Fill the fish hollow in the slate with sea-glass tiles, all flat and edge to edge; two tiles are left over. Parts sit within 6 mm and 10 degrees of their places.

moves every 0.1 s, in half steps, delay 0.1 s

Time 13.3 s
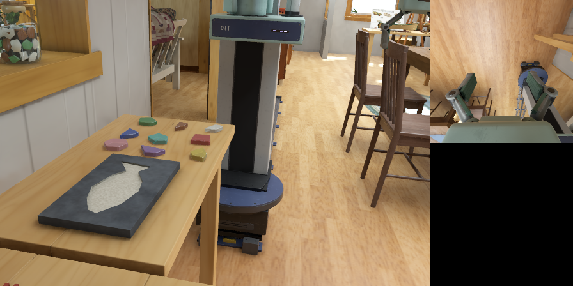C522 R617526469500600500402500520096e606471491

hold
R490500503
R479500504
R451500510500502500500
R421502516500504500500
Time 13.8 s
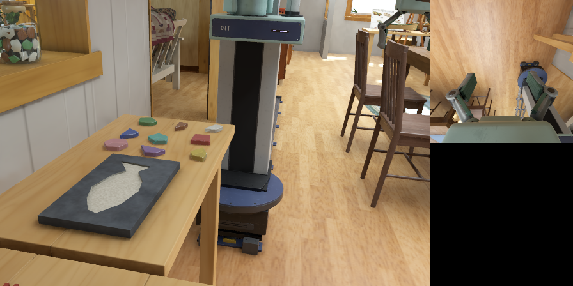C522 R613526469500600500402500521096e603471492

R394502518500506500500
R382502522500508500500
R377502522500508500500
R375502523500508500500
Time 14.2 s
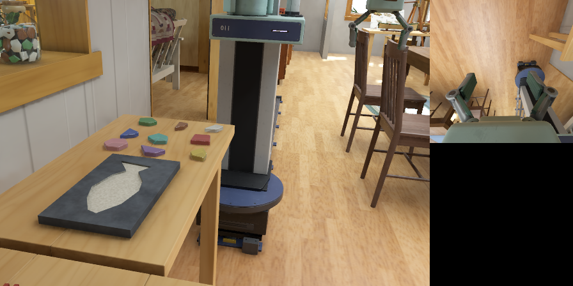C522 R597527472500600500403500524096e590472495

R375502521500506500500
R375502521499506502500
R375502521501508503500
R375504521501508503500
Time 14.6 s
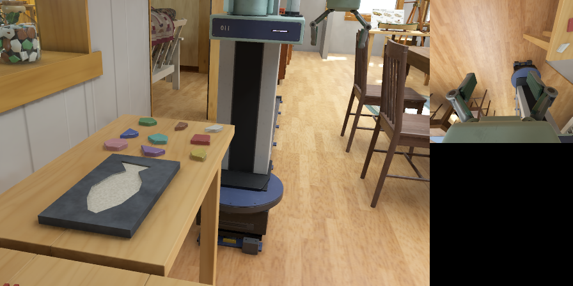C522 R575527476501600500404501528096e571472500

R375504521500508500500
R376504520500508500500
R376502520500510500500
R374502519499510502500
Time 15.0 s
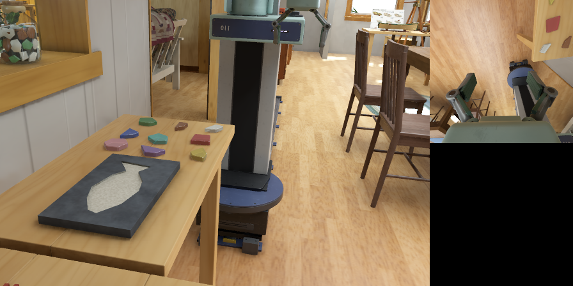C522 R553528480501600500406501533096e552473504

R374502519499510502500
R374504519499510502500
R375504517501510503500
R376504515502512501500
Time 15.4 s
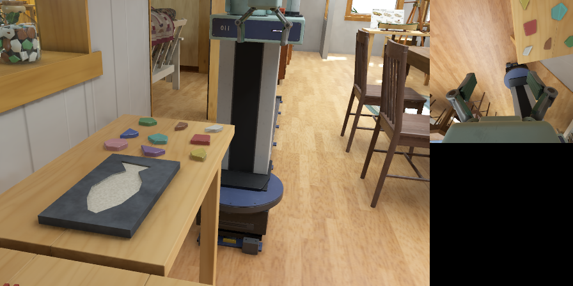C522 R531528483500600500408501539096e534473508

R376504513502512501500
R374504512500514500500
R380504508499514502500
R392504507499514502500
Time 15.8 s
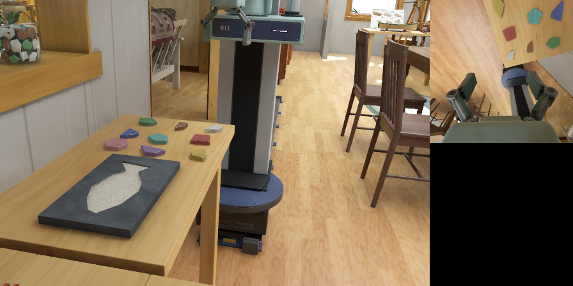C522 R509529486501600500411501546096e516474510

R414504505499512502500
R439504502499510502500
R465502501
hold
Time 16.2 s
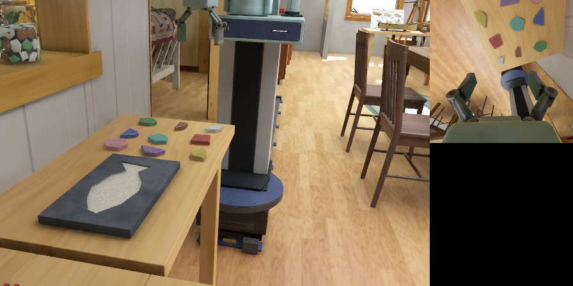C522 R495529487500600500414500552096e502474511

R494500500
R498500499
hold
R500500500500502500460
R503508503500502500460
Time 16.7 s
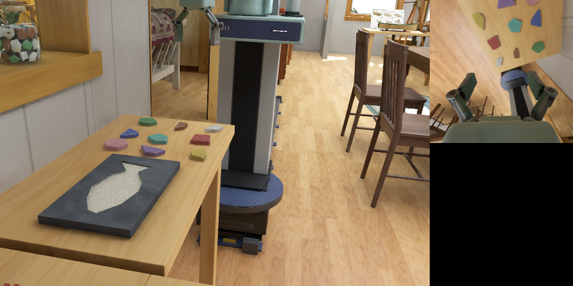C522 R493530486500600500415500552096e501475511

R508520507500502500460
R517546516500502500460
R526572526500504500473
R535594536
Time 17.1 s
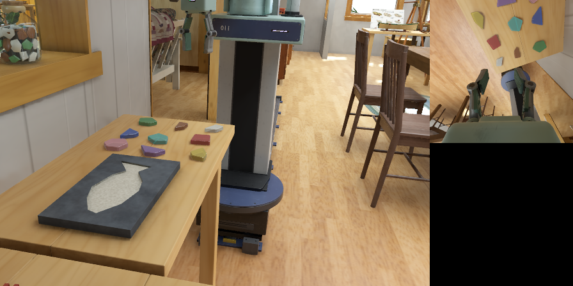C522 R495533488500600500415500553049e502477512

R540606540500506500500
R542610540500506500500
R539612542500506500500
R539612542500506500500
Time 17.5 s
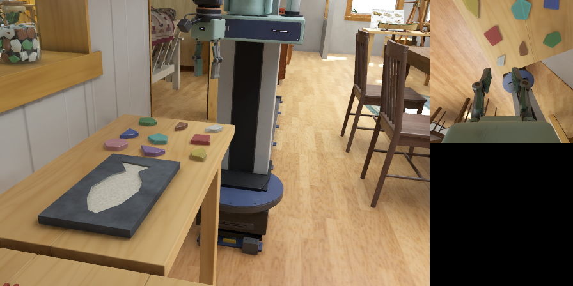C522 R501551494500600500417500556042e507492518

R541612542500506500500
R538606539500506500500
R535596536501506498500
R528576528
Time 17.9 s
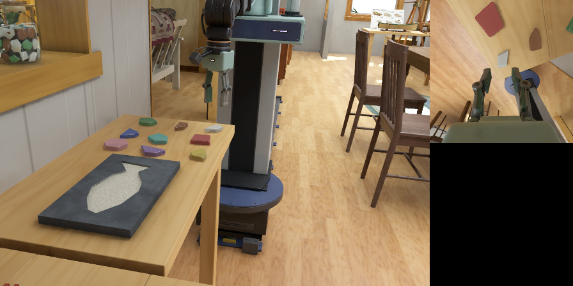C522 R508570501499600500419500559042e514508525

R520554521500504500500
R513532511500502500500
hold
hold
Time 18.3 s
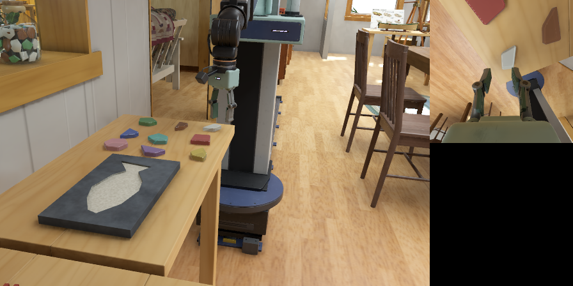C522 R512581505500600500421500561042e517517529

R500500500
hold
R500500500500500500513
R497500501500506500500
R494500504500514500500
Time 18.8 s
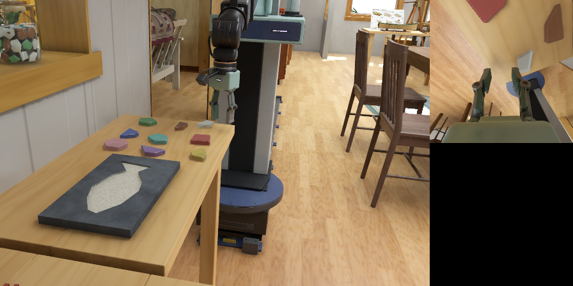C522 R512582505500600500421500561042e517518529

R486500507500530500500
R478500511500548500500
R471500514500564500500
R467500517500572500500
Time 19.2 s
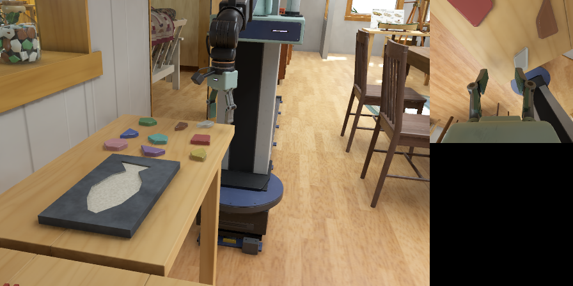C522 R510582506500600500431500572055e515518530

R465502516500576500500
R465502516500576500500
R468502515500572500500
R470500516500566500500
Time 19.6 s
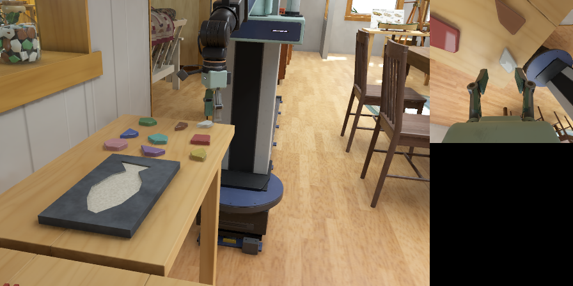C522 R505582509500600500469500595055e510518532

R476500512500552500500
R484500509500538500500
R491500505500522500500
hold
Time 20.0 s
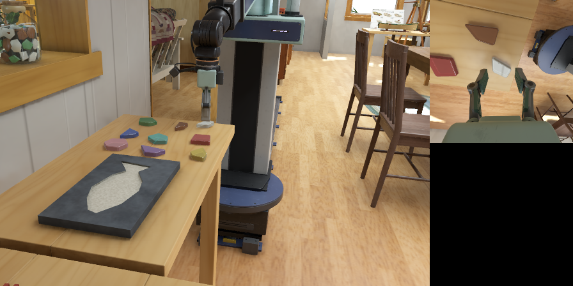C522 R500582511501600500503500600055e507518534

R497500501
hold
hold
R500502500
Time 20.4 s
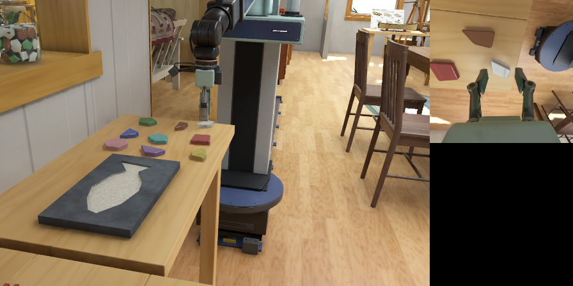C522 R500582512501600500507500600055e506518535

R500510500
R500518500
R500522500
R500522500
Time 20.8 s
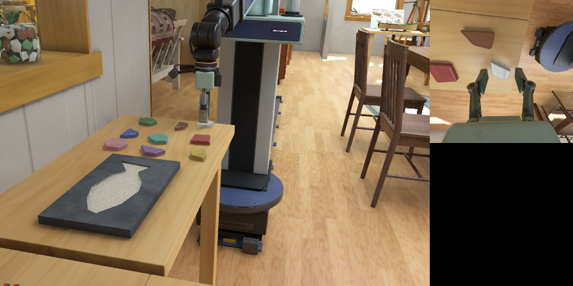C522 R500584512500600500507500600055e506519535

R500516500
R500510500
R500506500
R500502500500500500474
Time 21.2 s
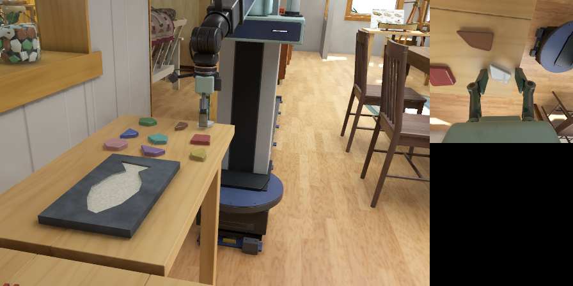C522 R500587512501600500507500600055e506522534

hold
R500500500
hold
hold
